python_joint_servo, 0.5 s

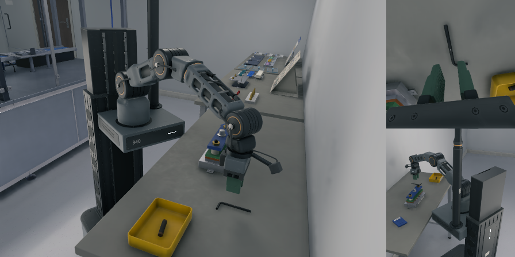R joints -1 58 54 0 68 -30, 671 10 76, 1 0 -100, 51 -86 0, 24. Torso joints 500. Base. Camera 1076 -477 520, -71 57 -41, 60 79 6
arm.servo_j([-0.016, 1.005, 0.935, 0.001, 1.195, -0.520])
arm.gripper.move(0.024)
torso.move(0.500)
base.move(0.000, 0.000, 0.000)

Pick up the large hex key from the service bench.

arm.servo_j([-0.013, 1.062, 0.955, 0.001, 1.118, -0.523])
arm.gripper.move(0.020)
